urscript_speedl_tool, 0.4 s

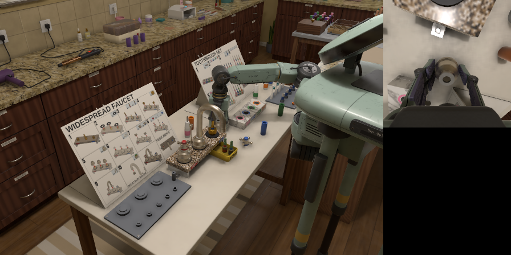R 123 785 1255, 0 100 0, -96 0 28, 52. Base. Camera 1664, 0 54 84, 100 0 0

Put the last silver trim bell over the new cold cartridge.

speedl(in_tool([0.002, -0.001, -0.101, 0.00, 0.00, 0.00]), a=5)
rq_move(165)
set_base([0.000, 0.000, 0.000])
